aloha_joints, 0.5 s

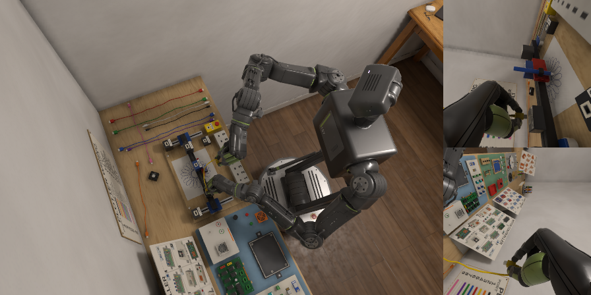R joints 102 15 -63 79 88 -63 -53, 560 78 470, 74 20 -64, -25 97 0, 2, tips 16 33 125, 16 56 127, 7 45 65, -10 42 58, -22 41 53. L joints 33 25 -42 101 16 -43 -20, 603 73 105, 73 11 -68, -42 85 -31, 0, tips 7 -39 123, 16 -58 126, 6 -45 63, -10 -43 56, -22 -42 51. Torso joints 466. Base. Camera 645 415 1424, -9 -37 -92, -98 17 3
[0.581, 0.429, -0.727, 1.761, 0.282, -0.750, -0.352, 0.00, 0.007, -0.039, 0.123, 0.016, -0.058, 0.126, 0.006, -0.045, 0.063, -0.010, -0.043, 0.056, -0.022, -0.042, 0.051, 1.789, 0.261, -1.093, 1.385, 1.528, -1.103, -0.933, 0.02, 0.016, 0.033, 0.125, 0.016, 0.056, 0.127, 0.007, 0.045, 0.065, -0.010, 0.042, 0.058, -0.022, 0.041, 0.053, 0.466, 0.000, 0.000, 0.000]

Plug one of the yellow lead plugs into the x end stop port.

[0.606, 0.434, -0.722, 1.786, 0.301, -0.789, -0.350, 0.13, 0.015, -0.025, 0.125, 0.015, -0.069, 0.126, 0.007, -0.043, 0.072, -0.010, -0.041, 0.065, -0.021, -0.040, 0.058, 1.853, 0.244, -1.087, 1.326, 1.577, -1.133, -0.950, 0.00, 0.017, 0.043, 0.123, 0.018, 0.046, 0.124, 0.007, 0.045, 0.064, -0.010, 0.042, 0.058, -0.021, 0.041, 0.053, 0.465, 0.000, 0.000, 0.000]
